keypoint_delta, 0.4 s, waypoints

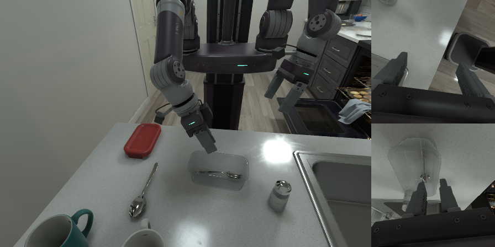R 50 351 392, 44 89 -10, 2 10 99, 27. L 275 300 528, -35 94 -6, -5 5 100, 94. Camera 450, -3 58 82, 100 5 0

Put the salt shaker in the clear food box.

R450496589498494455443529516 L498514463517513410449459504
